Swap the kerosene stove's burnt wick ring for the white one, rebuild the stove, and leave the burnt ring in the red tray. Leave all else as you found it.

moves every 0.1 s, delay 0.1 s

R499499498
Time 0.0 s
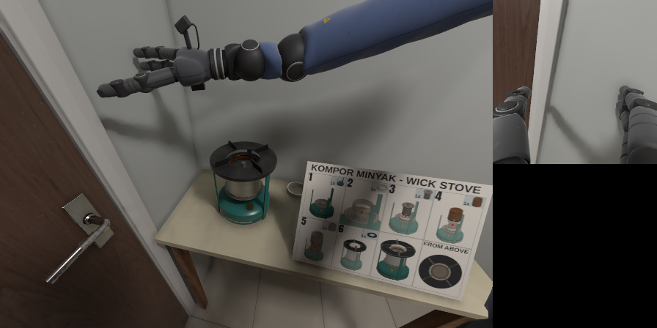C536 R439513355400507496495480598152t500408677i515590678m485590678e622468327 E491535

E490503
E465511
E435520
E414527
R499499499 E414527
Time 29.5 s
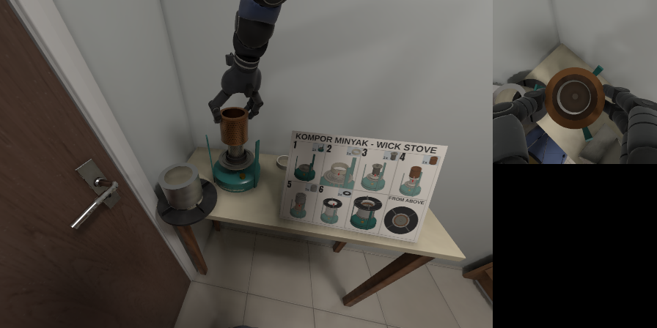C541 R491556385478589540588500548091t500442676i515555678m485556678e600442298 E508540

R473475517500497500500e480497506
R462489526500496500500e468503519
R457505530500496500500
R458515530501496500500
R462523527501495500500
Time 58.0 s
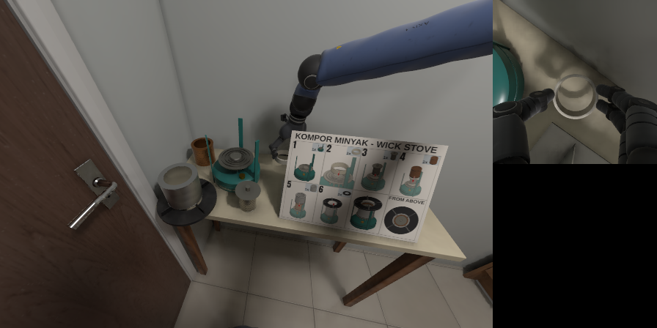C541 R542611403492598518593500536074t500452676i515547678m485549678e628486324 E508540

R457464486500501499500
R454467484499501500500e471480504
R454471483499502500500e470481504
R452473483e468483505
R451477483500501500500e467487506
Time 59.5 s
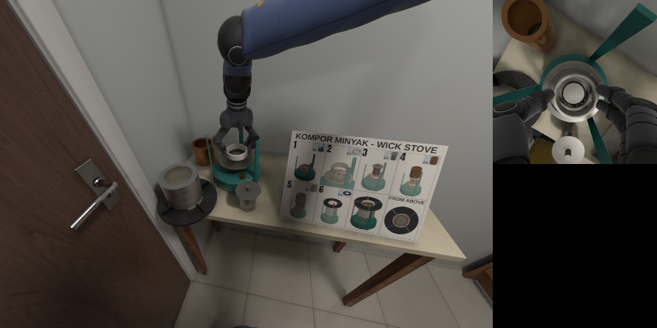C541 R492595386494598519595500532074t500452676i515547678m485549678e594474333 E508540

R499499499
hold
hold
R498503499
R497506498
R497508498
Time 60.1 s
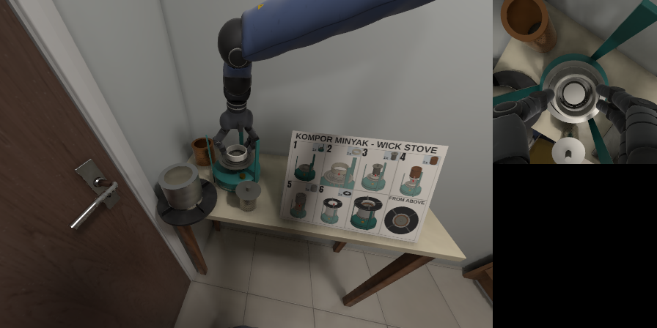C541 R492597385494598519595500532074t500452676i515547678m485549678e594475334 E508540

R498506499t500521497i500484498m500482498
Rt500507500i500495500m500494500
R499500499t500499500i500501500m500501500
R499500499500500500500t500498500i500502500m500502500
Rt500497500i500503500m500503500
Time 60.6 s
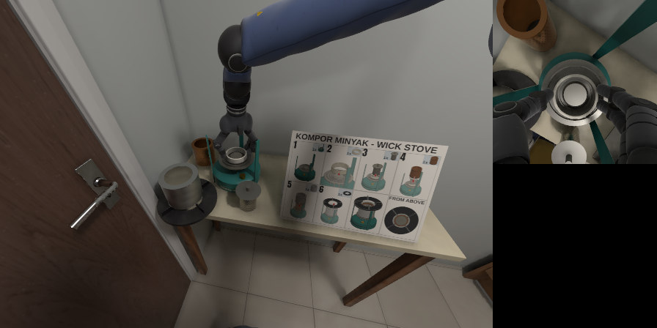C541 R492599385494598519595500532078t500450676i515549678m485551678e594476335 E508540

Rt500496500i500504500m500504500
Rt500494500i500506500m500505500
Rt500496500i500504500m500502500
hold
Rm500499500
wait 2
R498485499
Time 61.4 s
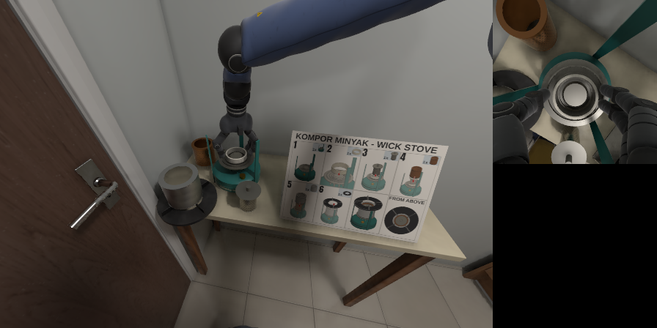C541 R492599385494598518595500532088t500444676i515554678m485555678e594476335 E508540

R498470499
R499458499e502480485
R500455499e501478483
R499452499e501478482
R498454499e500481484
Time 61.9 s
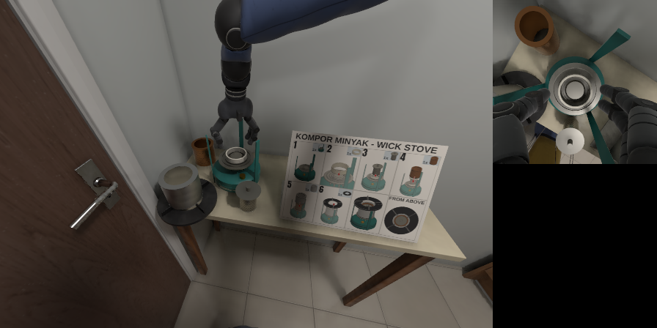C541 R492582385494598519595500532088t500444676i515554678m485555678e594466327 E508540

R495463498e497485488
R491474494500499500500t500496500i500505500m500504500e495489491
R483485482501496500500
R478493468502493501500
R484506456502491501500
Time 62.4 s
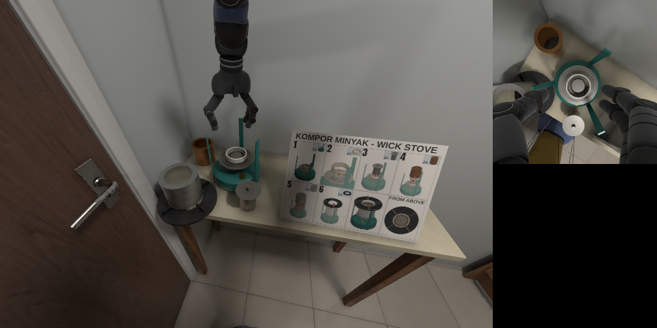C541 R487567380493598519594500535095t500441676i515558678m485558678e593459321 E508540

R495519450503489502500t500499500
R506528451503488502500e527509499
R512532454503487503500e529512500
R517535458503487502500
R522536462503488502500
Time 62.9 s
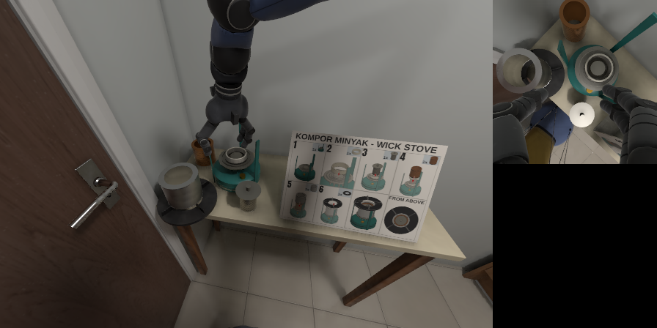C541 R487579357485596523584500554096t500440676i515559678m485558678e604463321 E508540

R526535470502489502500
R529533477501491502500
R525524487501494501500e533520498
R519515495501496501500e525515497
R512508499e518510497
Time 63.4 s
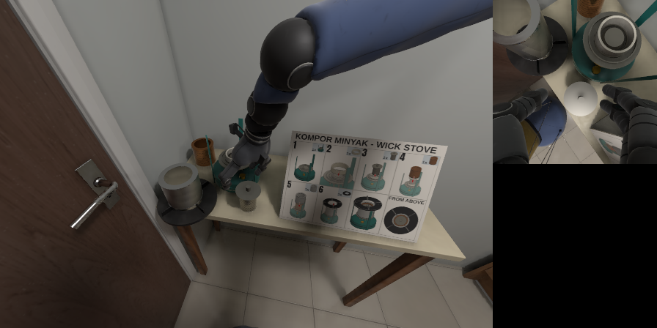C541 R500595345478594525575500567096t500440676i515559678m485558678e620473320 E508540

R507504500
R503502500
hold
hold
hold
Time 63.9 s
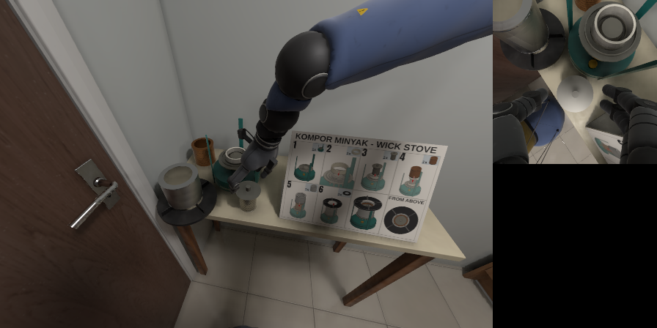C541 R504597345478594524574500567096t500440676i515559678m485558678e623474320 E508540

hold
R499512499
R499527499
R499540500e495526522
R498541500t500504500i500496500m500496500e494527523
R499534499t500505500i500495500e495524519
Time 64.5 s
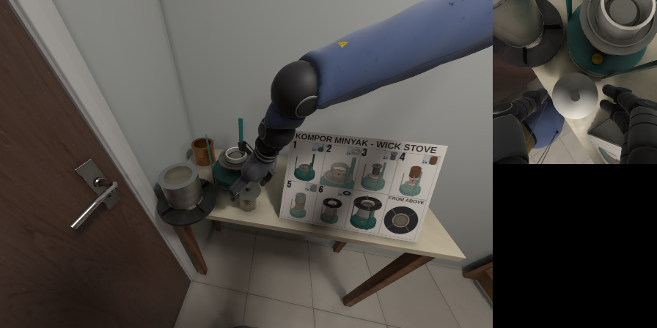C541 R504612345478594524574500567095t500440676i515558678m485558678e620483328 E508540

R499523498t500509500i500491500m500492500e498519513
R500513498t500510500i500488500m500488500e501512507
R499505499t500511500i500488500m500488500
Rt500511500i500488500m500488500
Rt500511500i500488500m500488500
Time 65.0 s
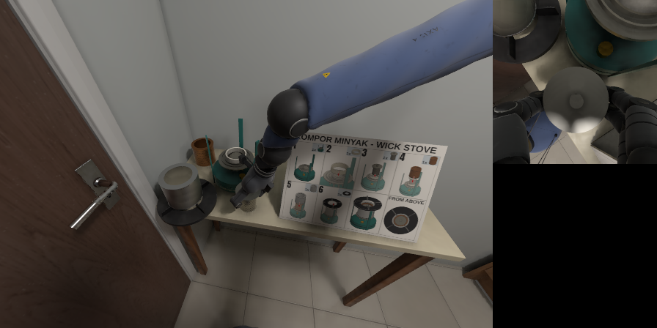C541 R504619345478594524574500567065t500455677i515542678m485543678e618488332 E508540

Rt500503500i500499500m500499500
Rt500507499i500495499m500495499
R499498499t500517496i500487497m500487497
R498492499t500528492i500478495m500478495
R495483499t500528491i500478494m500478494
R487474499500502500500t500529491i500476494m500476494
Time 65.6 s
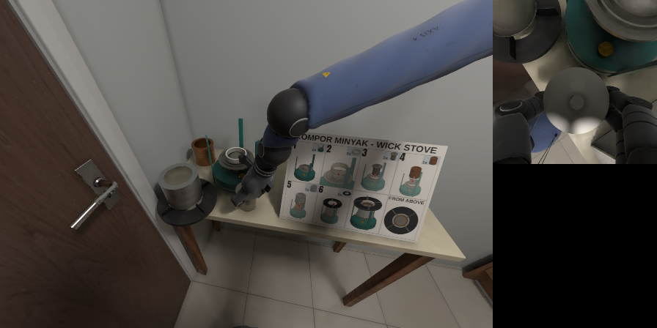C541 R503616345478594524574500567053t500462676i515537678m485538678e618486331 E508540

R479467500500504499500
R474461506500506499500e477471491
R473458512500507500500m500476494e478471489
R475457519500509500500e481475490
R478458524500510500500e482479491
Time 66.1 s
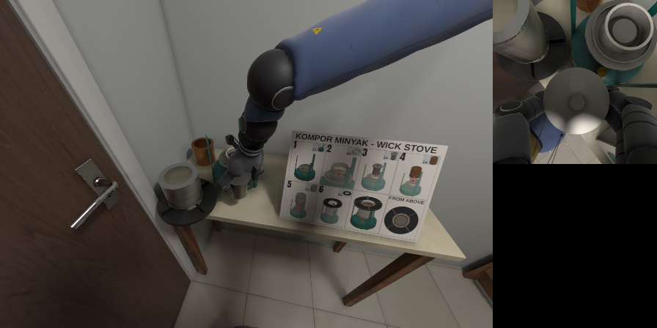C541 R491597350481594527581500558053t500462676i515537678m485537678e607472326 E508540

R481460528500510500500e484482492
R484462532500510500500e484485494
R487466536500510500500e485489497
R491470540501510500500e487492498
R498479543501509500500e491498501
